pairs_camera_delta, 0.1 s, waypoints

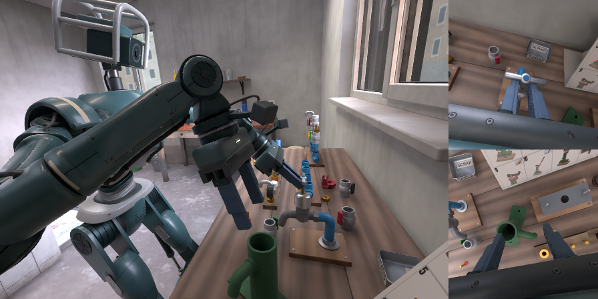R 41 92 329, 38 92 12, -40 28 -87, 64. L 192 83 535, 75 67 -4, -31 30 -90, 16. Base. Camera 1222, -9 -96 -28

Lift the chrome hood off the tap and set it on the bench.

R: position x=+0 y=+0 z=+0 rotation rx=+0.2 ry=-0.3 rz=-0.2 | L: position x=-1 y=-16 z=-4 rotation rx=+0.2 ry=-0.3 rz=+0.7 grip=-16 | base forward=+1 left=+0 turn_left=+0.0
